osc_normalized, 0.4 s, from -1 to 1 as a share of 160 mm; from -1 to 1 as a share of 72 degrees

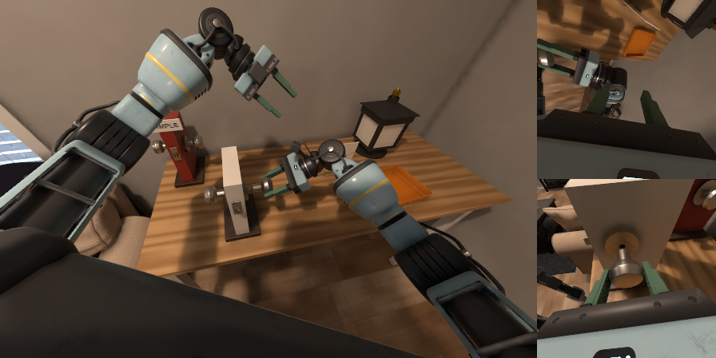R 503 113 169, -31 82 -49, 89 43 16, 54. L 611 92 382, 7 -76 -65, 54 -52 66, 52. Base. Camera 146 20 576, 68 17 -71, 24 -97 0

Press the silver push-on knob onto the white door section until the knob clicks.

[-0.004, 0.014, 0.002, 0.000, 0.000, 0.000, 0.20, 0.000, 0.000, 0.000, 0.000, 0.000, 0.000, 0.05, 0.000, 0.000, 0.000]
